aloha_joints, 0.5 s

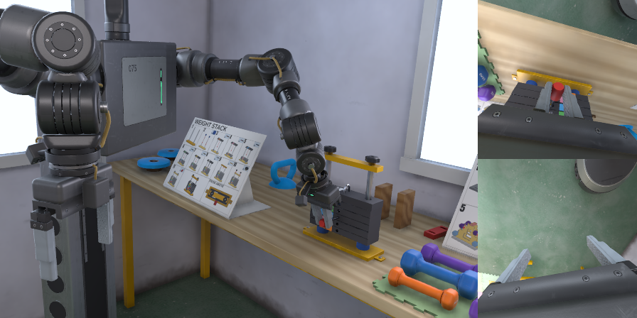R joints -13 109 8 117 -76 14 122, 353 -550 1014, 0 0 -100, 0 100 0, 110. L joints 96 -8 -133 68 -68 6 -132, 610 118 852, 19 33 -92, -87 49 0, 22. Torso joints 740. Base. Camera 755 -1021 1308, -32 91 -25, 94 34 3
[1.673, -0.137, -2.322, 1.190, -1.179, 0.103, -2.303, 0.20, -0.227, 1.907, 0.136, 2.036, -1.329, 0.246, 2.127, 1.00, 0.740, 0.000, 0.000, 0.000]

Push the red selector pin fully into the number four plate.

[1.672, -0.118, -2.333, 1.180, -1.166, 0.104, -2.329, 0.00, -0.228, 1.907, 0.136, 2.036, -1.329, 0.246, 2.127, 1.00, 0.740, 0.000, 0.000, 0.000]
